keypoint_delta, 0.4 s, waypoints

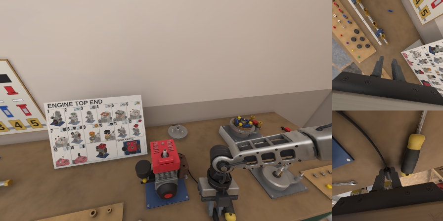R 162 516 167, 1 96 -29, 100 0 5, 18. L -565 227 202, -22 96 20, 60 -3 80, 24. Base. Camera 542, 0 55 83, 100 0 0

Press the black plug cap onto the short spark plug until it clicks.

R540426559450486505427504519 L500500500 B500500500
